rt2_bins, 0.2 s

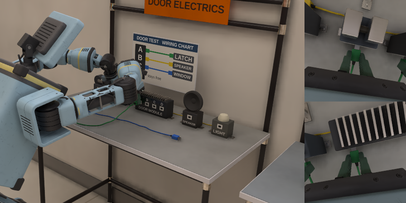R 689 -103 62, 33 2 -94, 9 -100 1, 21. L 673 39 60, 34 4 -94, 11 -99 0, 21. Base. Camera -669 -1451 722, 70 64 -33, 68 -73 5

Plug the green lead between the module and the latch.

0 128 128 128 128 128 128 255 128 128 128 128 128 128 255 128 128 128
